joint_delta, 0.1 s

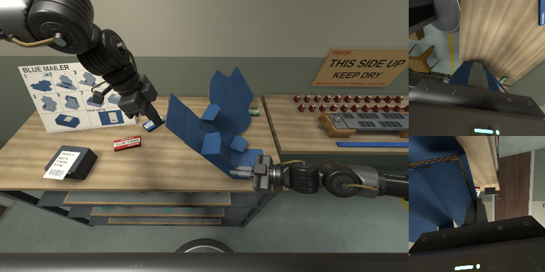R joints 49 58 -91 128 -5 -11 40, 392 -104 107, 30 86 -41, -95 25 -17, 3. L joints 112 35 -99 117 -66 19 88, 469 140 279, -1 -31 -95, 100 -1 0, 0. Torso joints 816. Base. Head 0 52. Camera 125 0 645, 62 0 -79, 0 -100 0

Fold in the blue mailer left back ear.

R446524506451579638479498 L490448520481540489548500 B500500500
